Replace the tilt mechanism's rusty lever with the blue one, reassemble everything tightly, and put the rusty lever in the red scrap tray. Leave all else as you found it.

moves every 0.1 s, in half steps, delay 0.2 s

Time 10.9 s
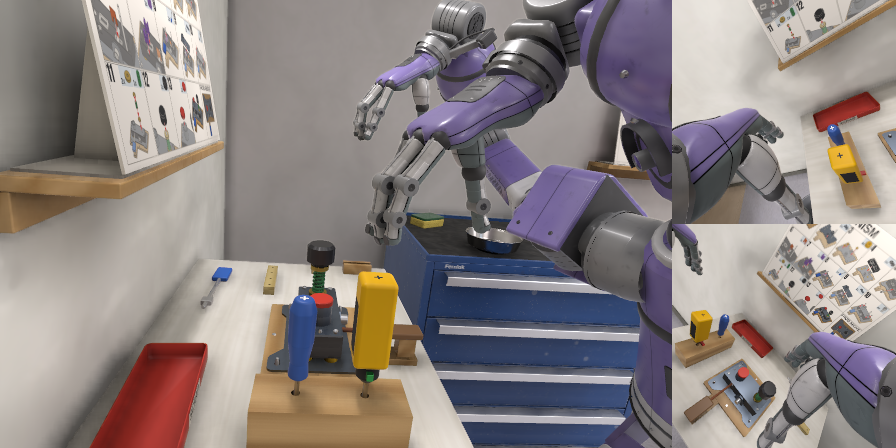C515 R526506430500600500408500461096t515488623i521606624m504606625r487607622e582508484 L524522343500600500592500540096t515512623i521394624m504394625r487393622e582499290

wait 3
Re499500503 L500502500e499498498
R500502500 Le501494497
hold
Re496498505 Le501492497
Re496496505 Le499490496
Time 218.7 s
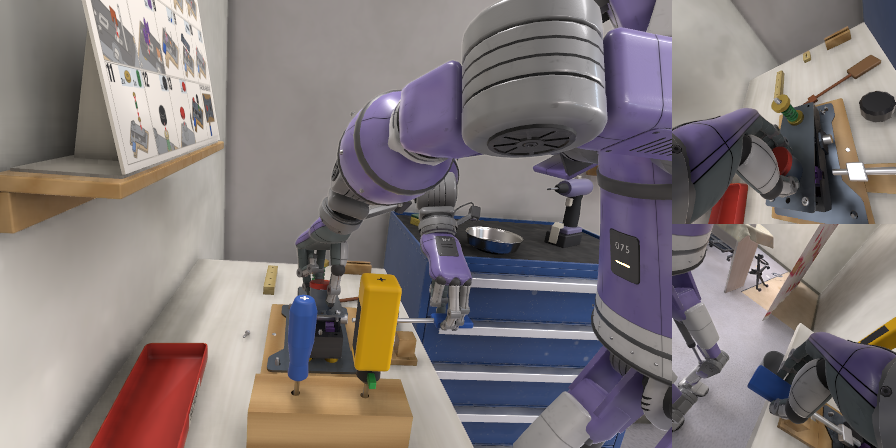C515 R553579409500600501509501400030t515523624i523568626m507568625r490542556e559514504 L500572407502599483554485417030t515478624i524433626m506432625r490457556e534491329

hold
hold
hold
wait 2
R492500498499502503500
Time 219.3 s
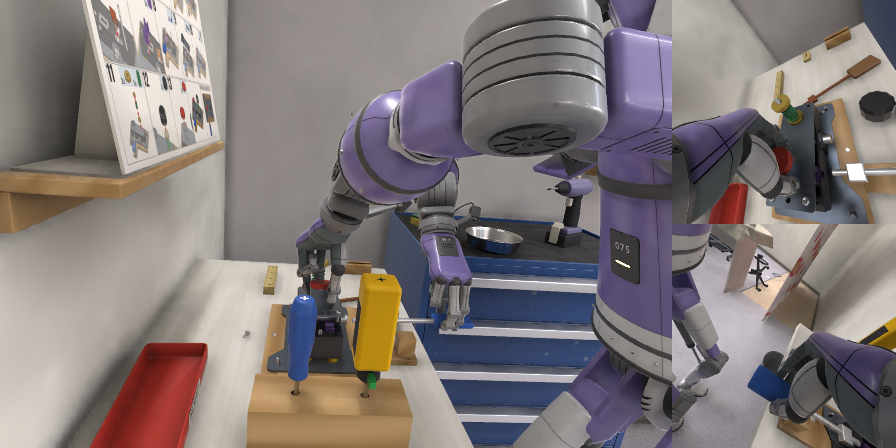C515 R553579409500600501509500400030t515523624i523568626m507568625r490542556e559513504 L500572407502599483554485417030t516478625i524433626m506432625r490457556e534491329

R481500496499502506500
R466498496499500506500
R456498495
R449498495
R449500495
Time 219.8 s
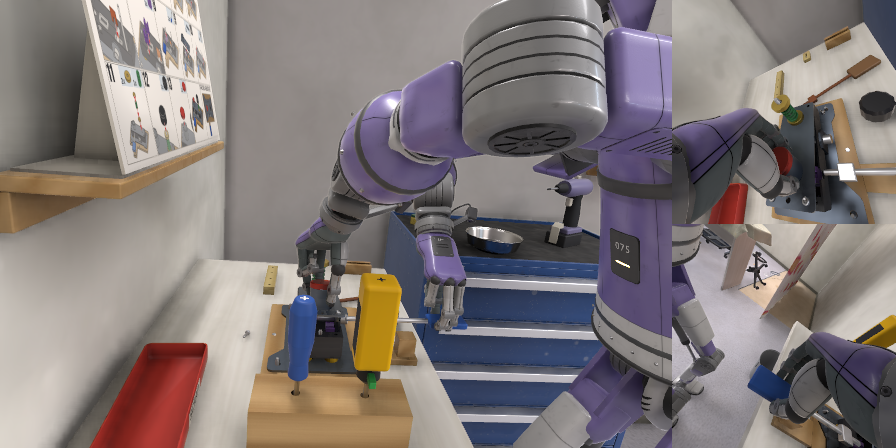C515 R549579409498600500508500400030t515523624i523568626m507568625r490542556e558514504 L500572407502599483554485417030t516478625i524433626m506432625r490457556e534491329

R450498497
R452500496
R462506496
R475512497
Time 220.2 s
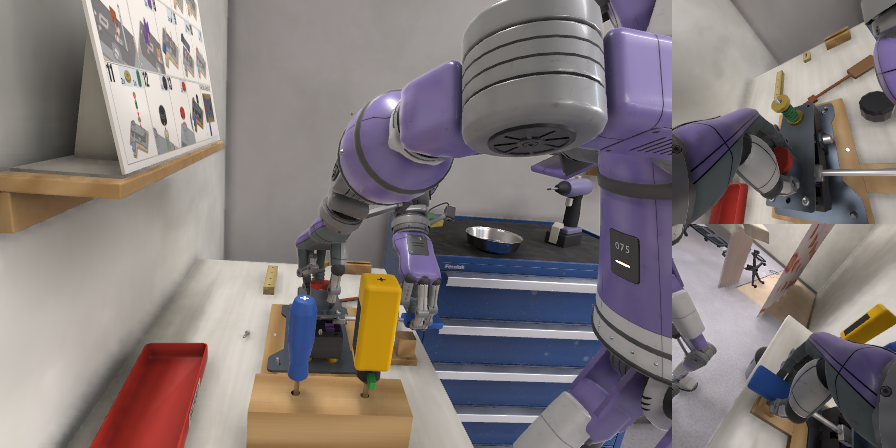C515 R539579408498600500508500400030t515523624i523568626m507568625r490542556e554514501 L500572407502599483554485417030t516478625i524433626m506432625r490457556e534491329

R487518499
R496522501499500503500
R500520500
R501512502
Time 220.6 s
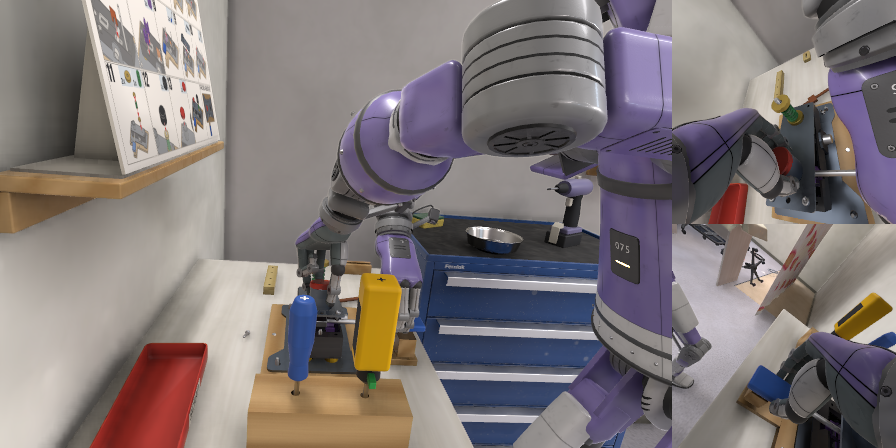C515 R533581407497600500508500400030t515523624i523568626m507568625r490542556e552515499 L500572407502599483554485417030t516478625i524433626m506432625r490457556e534491329

R500506500
hold
hold
hold
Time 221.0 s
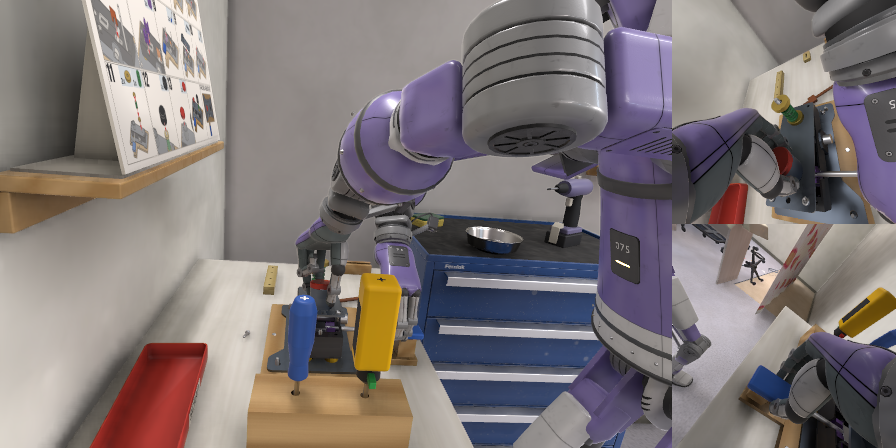C515 R532585407497600500508500400030t515523624i523568626m507568625r490542556e552516499 L500572407502599483554485417030t516478625i524433626m506432625r490457556e534491329

hold
Rt502524493i500488497m499488496
Rt501500500i500499500m500499500
Rt500499500i500501500m500501500
Rt500499500i499502500m500502500
Rt500499500i499502500m500502500
Rt500499500i499503500m500502500
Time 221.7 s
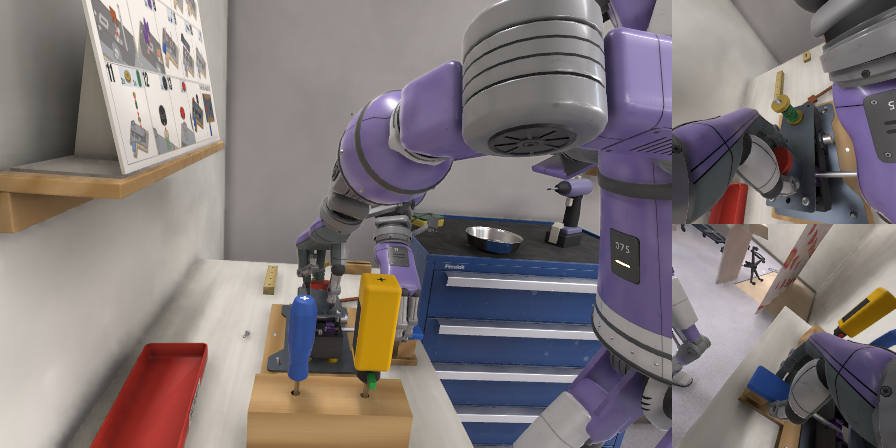C515 R532584407496600500508500400033t515521625i523569626m506569626r490542556e552516499 L500572407502599483554485417030t516478625i524433626m506432625r490457556e534491329

Rt500493500i500507500m500507500r500499504
Rt500492500i501509500m500509500r500499505
Rt500495500r500500506
Rt500499500r500499506
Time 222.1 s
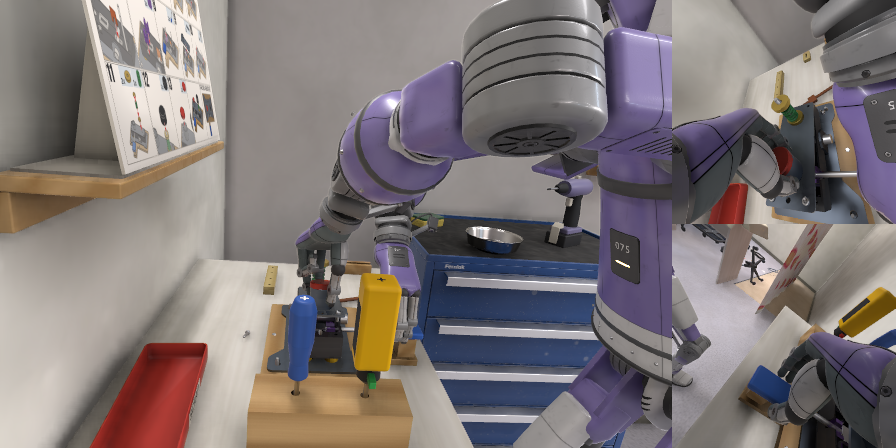C515 R532585407496600500508500400043t515516625i522575626m506575626r490541558e552516499 L500572407502599483554485417030t516478625i524433626m506432625r490457556e534491329

hold
Rr500499503
R500494500
R500482500
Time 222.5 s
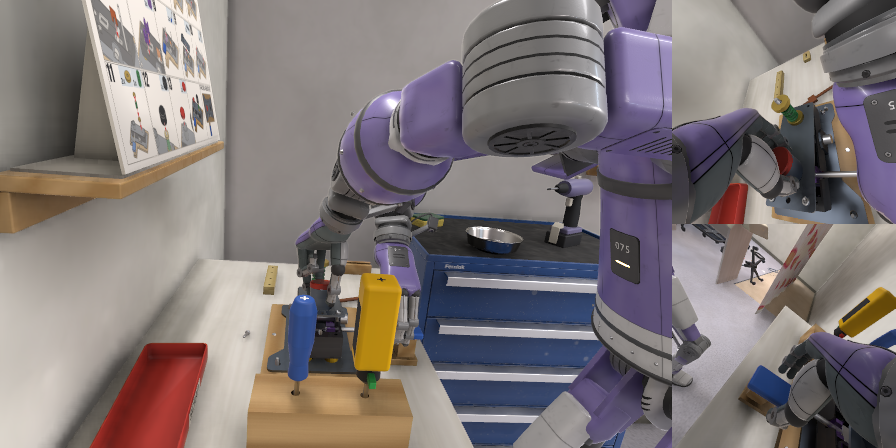C515 R532585407496600500508500400051t515514625i523580626m506580626r490540565e552516499 L500572407502599483554485417030t516478625i524433626m506432625r490457556e534491329

R500466507499502498500
R499456520499504498500
R494456547497510499500t500496500i500505500m500505500
R491470578496516498500
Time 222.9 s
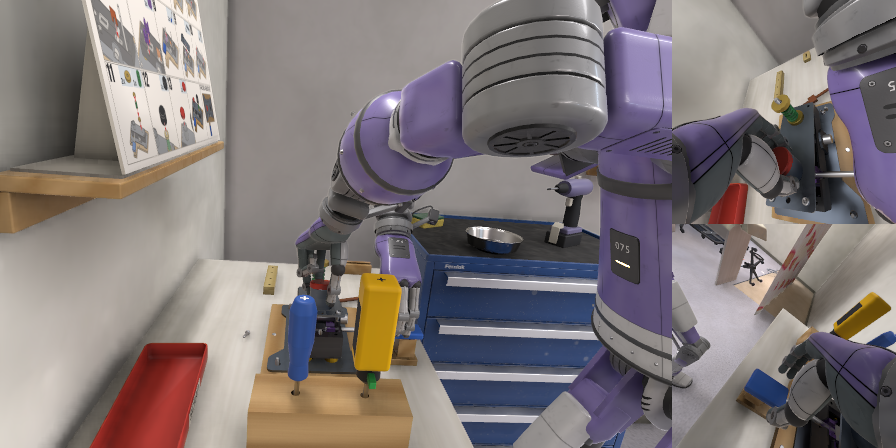C515 R532580408497600499507499400051t515514625i523580626m506580626r490540566e552515500 L500572407502599483554485417030t516478625i524433626m506432625r490457556e534491329

R489482600493520497500
R485486610492524498500
R478488610492526498500
R467488603492526498500
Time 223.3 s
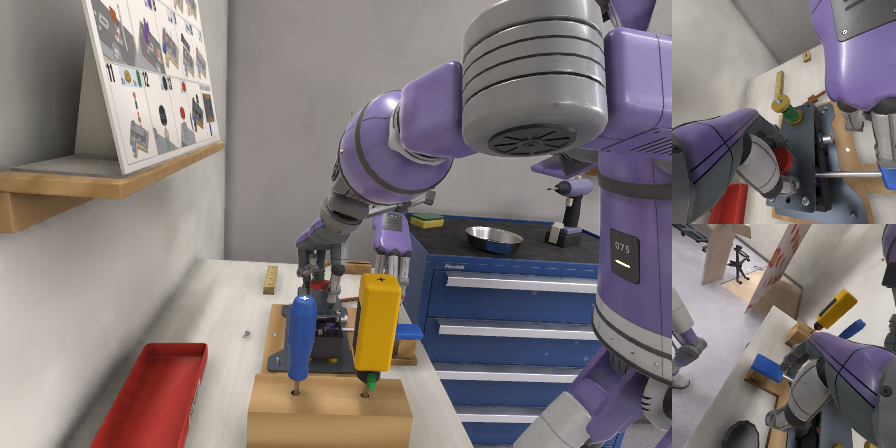C515 R530574425498600496495496400059t515510625i523584626m506584626r490540566e565507509 L500572407502599483554485417030t516478625i524433626m506432625r490457556e534491329

R452488598490526499500
R435488587488528500500
R421490573487532502500
R410494556486534504500
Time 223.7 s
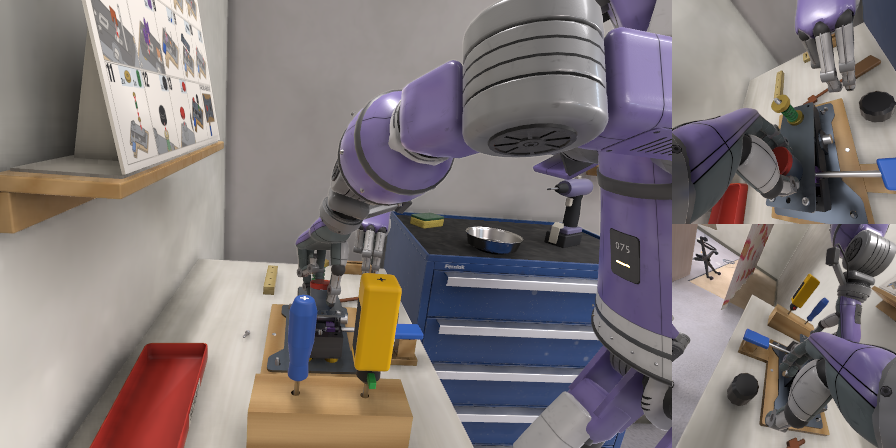C515 R522571446497599489476489404060t515510625i523584626m506585626r490540566e581498515 L500572407502599483554485417030t516478625i524433626m506432625r490457556e534491329

R404496532487530506500
R397500510488524508500
R399502487490520507500e439528480
R406504473492518505500
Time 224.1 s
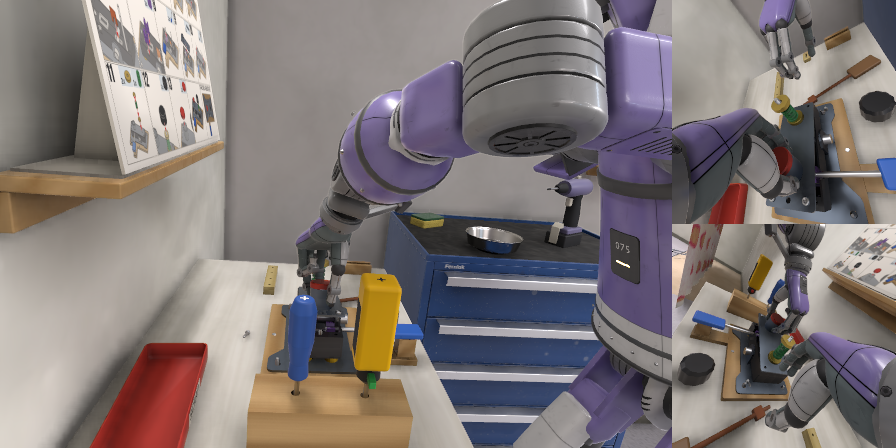C515 R503570456491598480456478413060t515510625i523584626m506585626r490540566e579499515 L500572407502599483554485417030t516478625i524433626m506432625r490457556e534491329

R427502471494514506500
R454504480495508503500
R475502488
R491500494499502503500
